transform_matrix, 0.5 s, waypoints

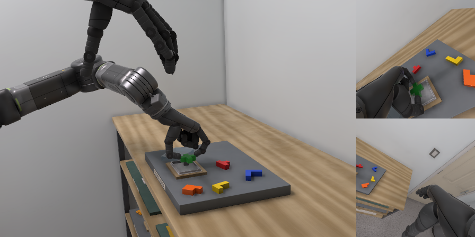R 508 -237 339, 0 0 -100, 100 0 0, 96, tips 15 -12 123, 21 106 124, 4 106 125, -13 107 122, -28 104 102. L 603 143 56, 1 -4 -100, -97 -26 0, 21, tips 17 -22 107, 17 -71 108, 6 -45 62, -10 -42 56, -22 -42 51. Camera 562 -812 401, 2 97 -24, 100 -4 -6
right matrix: 0.000 1.000 -0.003 0.508 1.000 0.000 0.000 -0.237 0.000 -0.003 -1.000 0.339; gripper: 0.096; thumb: 0.015 -0.012 0.123; index: 0.021 0.106 0.124; middle: 0.004 0.106 0.125; ring: -0.013 0.107 0.122; little: -0.028 0.104 0.102
left matrix: 0.257 -0.966 0.012 0.603 -0.966 -0.257 -0.039 0.143 0.041 -0.002 -0.999 0.056; gripper: 0.021; thumb: 0.017 -0.022 0.107; index: 0.017 -0.071 0.108; middle: 0.006 -0.045 0.062; ring: -0.010 -0.042 0.056; little: -0.022 -0.042 0.051

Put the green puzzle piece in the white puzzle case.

right matrix: 0.000 1.000 -0.002 0.508 1.000 0.000 0.000 -0.238 0.000 -0.002 -1.000 0.339
left matrix: 0.257 -0.966 -0.004 0.602 -0.965 -0.257 -0.052 0.143 0.050 0.017 -0.999 0.046; gripper: 0.006; thumb: 0.017 -0.028 0.104; index: 0.018 -0.062 0.105; middle: 0.006 -0.045 0.063; ring: -0.011 -0.042 0.056; little: -0.022 -0.042 0.050
